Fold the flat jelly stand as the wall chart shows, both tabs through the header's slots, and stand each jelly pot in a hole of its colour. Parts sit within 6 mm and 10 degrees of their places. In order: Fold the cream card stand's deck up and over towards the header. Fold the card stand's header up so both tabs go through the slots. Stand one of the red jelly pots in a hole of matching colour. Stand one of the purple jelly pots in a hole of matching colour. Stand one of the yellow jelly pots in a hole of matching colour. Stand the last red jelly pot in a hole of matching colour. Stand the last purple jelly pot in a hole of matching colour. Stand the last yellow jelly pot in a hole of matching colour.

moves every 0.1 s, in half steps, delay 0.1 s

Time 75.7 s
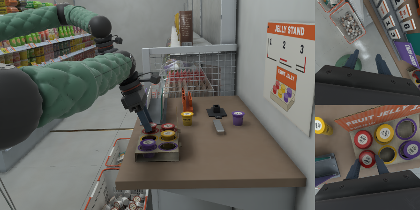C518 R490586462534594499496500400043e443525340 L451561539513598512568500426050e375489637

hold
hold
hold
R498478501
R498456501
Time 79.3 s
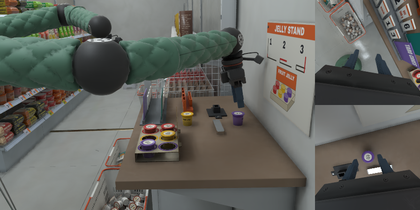C518 R567577485517598499496500400057e468522395 L451561539513598512568500426050e375489637

R497508502
R496522500
R496534500
R497536499500500500497
R497530502
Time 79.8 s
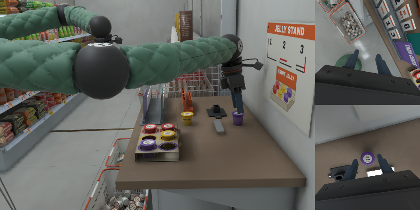C518 R567583485517598499496500400057e468524395 L451561539513598512568500426050e375489637

R497520502
R497508502
hold
R496496500
hold
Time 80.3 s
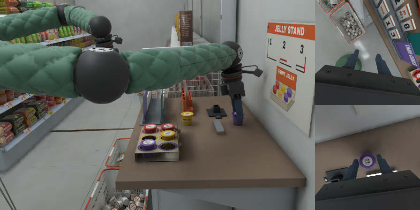C518 R567587485517598499496500400054e467527395 L451561539513598512568500426050e375489637

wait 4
R497494502
hold
hold
hold
R498496501500500500497
hold
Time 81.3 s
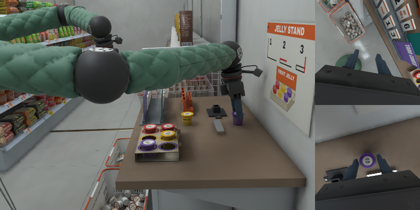C518 R566587485517598499496500400054e467527395 L451561539513598512568500426050e375489637

hold
R496494500500500500497
hold
R497496499500500500497
hold
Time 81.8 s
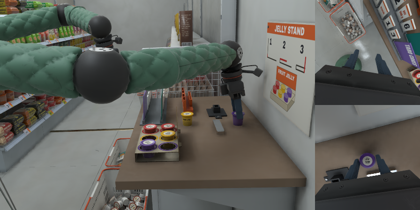C518 R566587485517599499496500400048e467526395 L451561539513598512568500426050e375489637

R498496501499500498497
hold
R497496502500500500497
hold
hold
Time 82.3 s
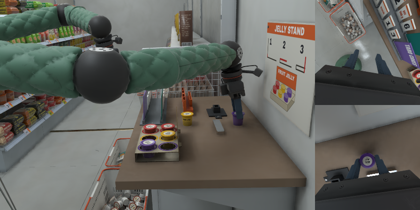C518 R566587485517598499496500400042e467526395 L451561539513598512568500426050e375489637

R496484500
R496466500
R497440499
R494414499
R488396491
R478396483
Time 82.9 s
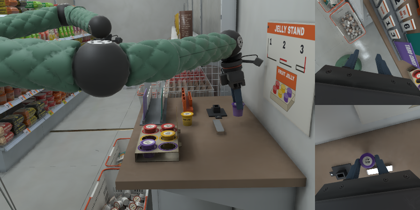C518 R566575485517598499496500400042e468521394 L451561539513598512568500426050e375489637

R464402473
R450414461
R437428448
R427448439
R418466433
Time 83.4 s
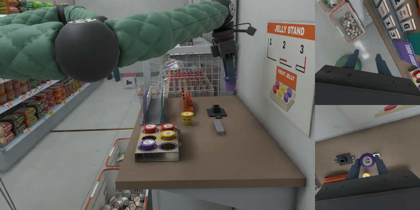C518 R556552476518598499496500400042e464512380 L451561539513598512568500426050e375489637

R417484434
R414492431
R414496431
R414498431
R413500429
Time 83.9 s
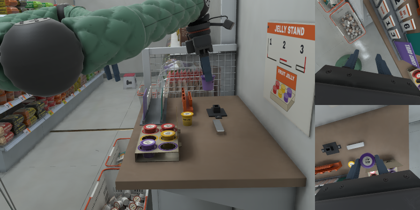C518 R534547458518598499496500400042e453512355 L451561539513598512568500426050e375489637

R414504431
R414514431e447506427
R421534434e445510431
R432554444e449520440
R445576457e461522456
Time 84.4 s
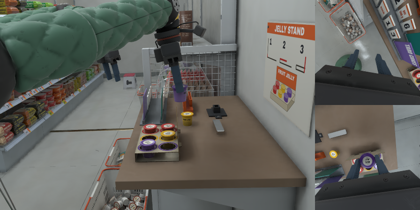C518 R512551439518598499496500400042e437513332 L451561539514598512568500426050e375490637

R464588473
R479582485
R490560495
R494534499
R496512500
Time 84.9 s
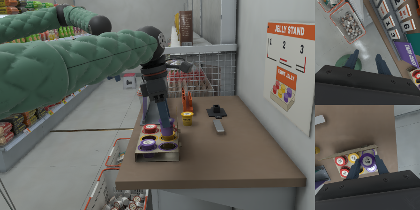C518 R503572432517598499496500400042e429518324 L451561539513598512568500426050e374490637

R498498501
hold
hold
hold
R498510501
R498526501
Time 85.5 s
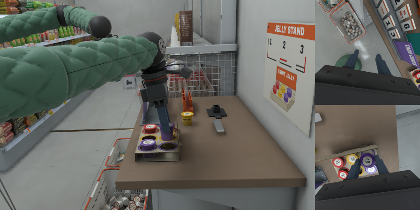C518 R503574432517598499496500400042e429519323 L451561539513598512568500426050e374490637

R498542501
R498546501
R498538501
R497526499500500500508
R496510500
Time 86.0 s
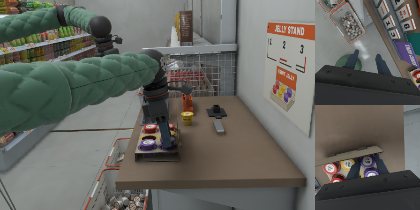C518 R504586432517599499496500400042e429522324 L451561539513598512568500426050e374490637

hold
hold
R498496501
hold
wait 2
R498478501
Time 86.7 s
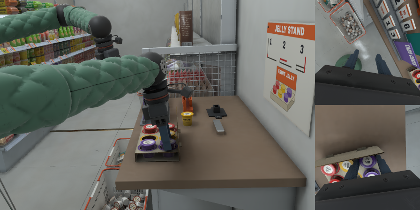C518 R504587432517599499496500400050e429523324 L451561539513598512568500426050e374490637

R498454501
R497426502
R499408506
R504404526e529474527
R513420551500500500504e546482547
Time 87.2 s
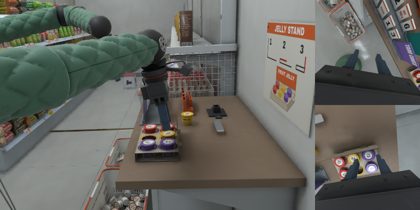C518 R504570433517598499496500400050e430520324 L451561539513598512568500426050e374490637

R524448580e564492569
R531480599
R532494608
R530494604
R529496602
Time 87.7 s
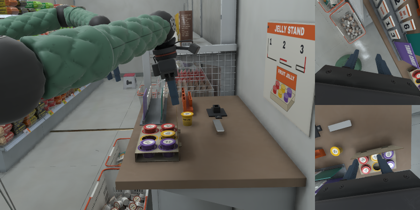C518 R512562456517599499496500400054e445517341 L451561539513598512568500426050e374491637

R529496602501500497503
R530502604
R531512603
R524536584
R516560563
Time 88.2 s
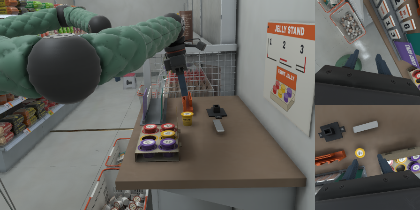C518 R521566486517598499496500400057e461519370 L451561539513598512568500426050e374491637

R510560534
R503546512
R498522501
hold
hold
